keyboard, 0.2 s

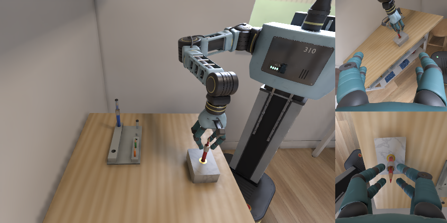R 167 428 460, 0 100 0, -100 0 -7, 23, tips 19 -20 131, 19 20 131, -19 20 131, -19 -20 131. L 475 231 311, -81 57 16, 46 43 78, 112, tips 19 66 131, 19 -66 131, -19 -66 131, -19 66 131. Base. Camera 551, 4 56 83, 100 -8 0

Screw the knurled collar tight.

R> a5 s3 q20
